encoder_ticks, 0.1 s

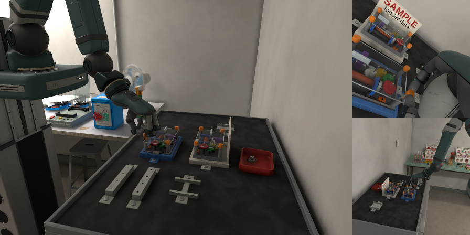R joints 18 31 136 -31 0, 503 -127 54, 12 -4 -99, 95 -30 13, 1, tips 17 35 106, 19 57 107, 7 45 63. Torso joints 788. Base. Camera 711 -655 315, -21 92 -33, 97 23 1
2251,2400,3596,1692,2046,1,17,35,106,19,57,107,7,45,63,788,0,0,2048

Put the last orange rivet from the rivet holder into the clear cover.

2250,2414,3592,1684,2050,0,18,39,104,19,52,105,7,45,63,788,0,0,2048
